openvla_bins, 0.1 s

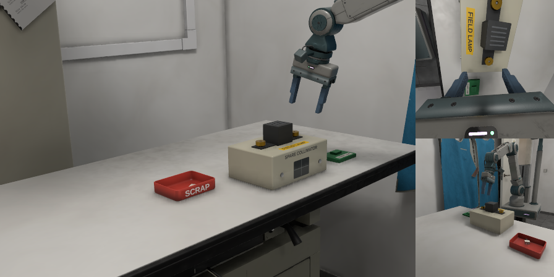R 266 -95 1333, -15 89 43, -78 -37 51, 70. Camera 431, -4 -97 -24

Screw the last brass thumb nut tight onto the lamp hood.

132 123 122 137 126 136 163
